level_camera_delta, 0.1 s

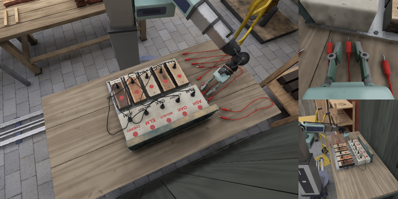R 313 763 395, -65 57 -50, -61 0 79, 30. Base. Camera 1606, -1 91 41, 100 1 0

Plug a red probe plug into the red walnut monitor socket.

R498505498500500500500
